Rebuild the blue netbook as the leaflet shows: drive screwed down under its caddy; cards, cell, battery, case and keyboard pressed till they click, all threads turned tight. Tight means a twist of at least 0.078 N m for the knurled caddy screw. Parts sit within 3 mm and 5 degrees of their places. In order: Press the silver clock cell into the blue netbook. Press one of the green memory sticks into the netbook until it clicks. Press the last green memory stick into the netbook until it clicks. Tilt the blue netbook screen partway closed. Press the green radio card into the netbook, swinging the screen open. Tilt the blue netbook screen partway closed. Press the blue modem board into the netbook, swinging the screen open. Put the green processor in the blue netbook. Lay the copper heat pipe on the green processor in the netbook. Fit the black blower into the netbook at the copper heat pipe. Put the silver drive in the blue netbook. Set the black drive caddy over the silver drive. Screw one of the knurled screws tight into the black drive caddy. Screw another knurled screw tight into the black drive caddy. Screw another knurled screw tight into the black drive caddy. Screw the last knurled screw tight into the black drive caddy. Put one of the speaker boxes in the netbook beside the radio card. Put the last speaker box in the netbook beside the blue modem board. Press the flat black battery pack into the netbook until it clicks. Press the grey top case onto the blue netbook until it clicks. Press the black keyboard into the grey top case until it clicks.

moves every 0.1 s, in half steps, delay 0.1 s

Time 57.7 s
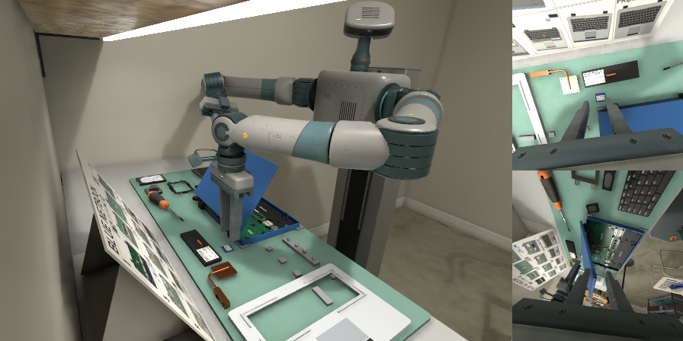C520 R481566483528570434581520555038e455527612 L489603410501600500448500585040e567532376

hold
hold
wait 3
L501500502
hold
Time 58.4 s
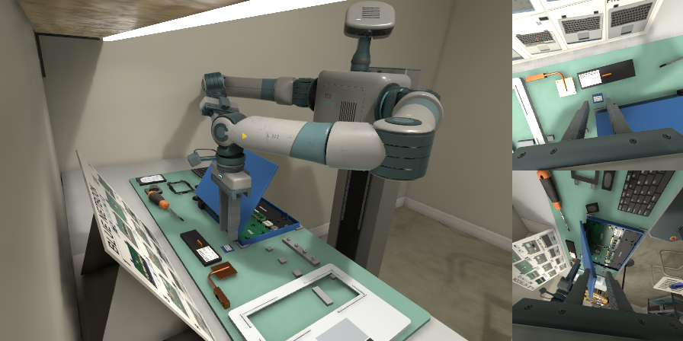C520 R481566483528569434581520555038e455527612 L489603411500600500450500587040e567532376

hold
L502498499
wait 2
L503512501
L503526501500498500500
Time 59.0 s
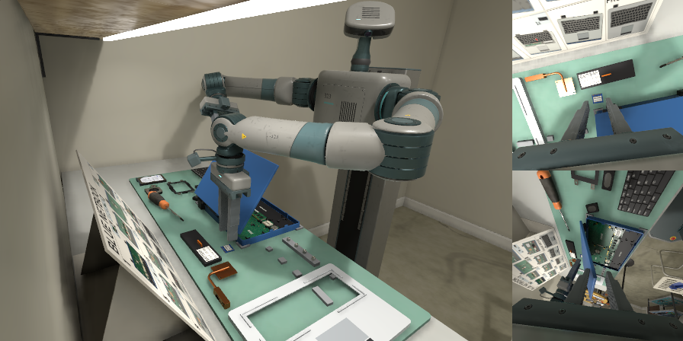C520 R481566483528569434581520555038e455527612 L488604411500600500450500586040e566532377

L504542501e497518503
L504546501500496500500
L504544501
L503534501
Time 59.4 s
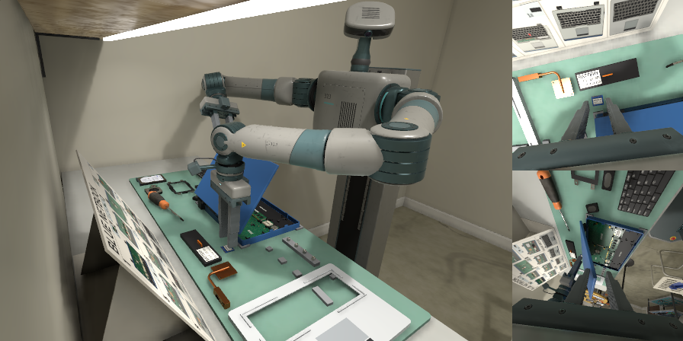C520 R481566483528569434581520555038e455527612 L488610411500600500449500586040e566535377

L502520499
L502508499
hold
L502500499500500500460
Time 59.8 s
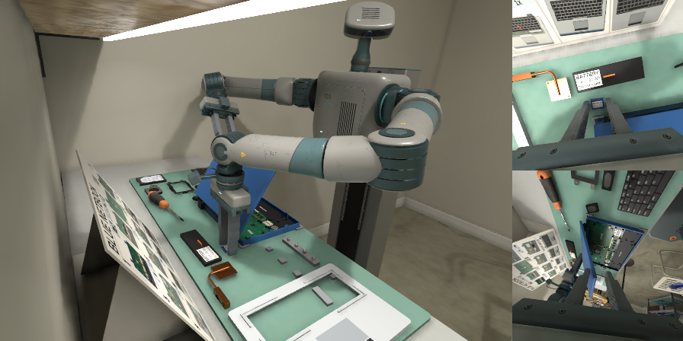C520 R481566483528569434581520555038e455527612 L489614411500600500448500585040e566537377

hold
hold
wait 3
L502478499
L502458499
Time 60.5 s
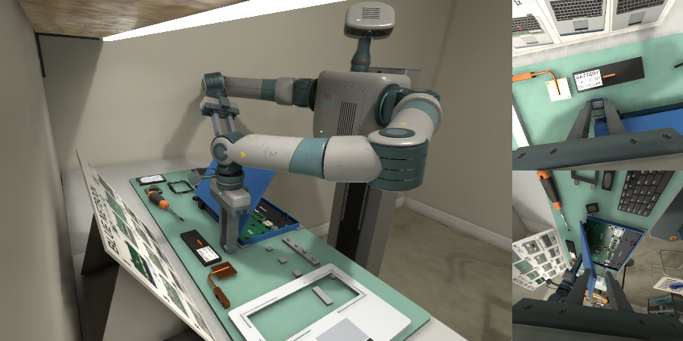C520 R481566483528569434581520555038e455527612 L489614411500600500448500586029e566537377

L503438497500498500500
L509436490500492500500
L522448460500472500500
R499496496 L540466428500450500500
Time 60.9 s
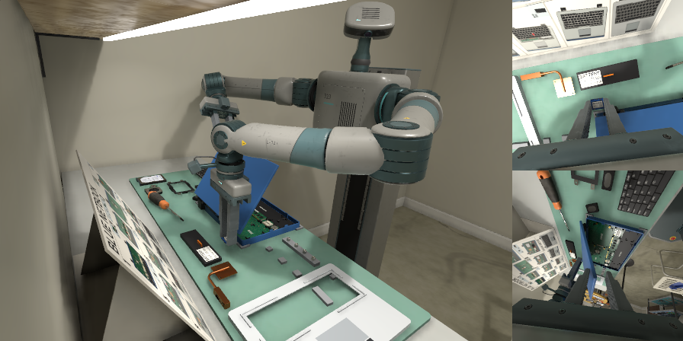C520 R481566483528569434581520555038e455527612 L489606410500600500447500585029e567533376

R474488480503500497500 L565484403500436500500e580492461
R445476460504500494500 L590494400500434500500e600492454
R420470443509500488500 L611498424500450500500
R411470436511500483500 L623500465
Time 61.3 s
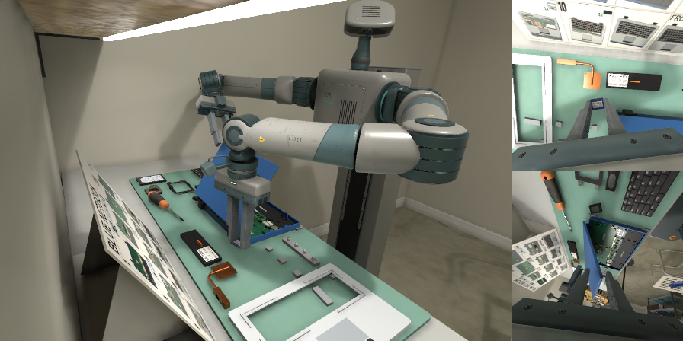C520 R477564480529570435581518555038e454525609 L498602396500600500422500563029e579531370

R404474432512500481500 L619496524501506497500
R401482431512502481500e470494392 L603498574501530497500
R400496434512502481500e475496388 L575500616501544497500
R400508434512502481500 L545500639501548497500
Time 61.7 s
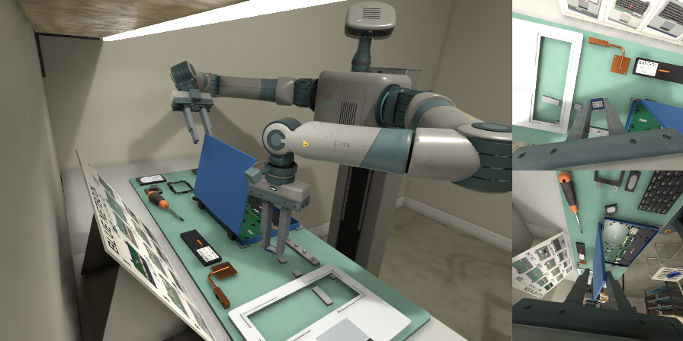C520 R461559469538571440582504557038e449526593 L518602396499600500419500559029e597531364

R403522435514502480500 L515500650501544497500
R408534437515502482500 L492500651501538497500
R419536446512502485500 L472506648502528499500
R438534458509502488500 L462514639502520499500e375512553
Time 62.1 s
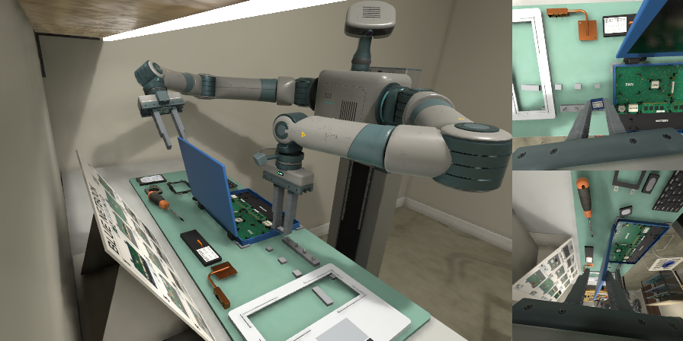C520 R444562458547570446582489556038e446526572 L523602420500600499437501577029e588532367

R463520475 L463522611e397520549
L472526578e427518539
R497500497501502502500 L486520543e463520522
R502498499 L494512519
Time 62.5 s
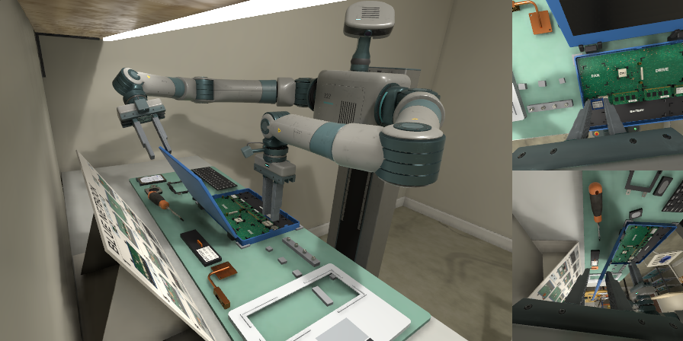C520 R435567452551569449581481556038e446528559 L516606440501600500444501583029e569534375

hold
L500500500
hold
R502498506 L502500499
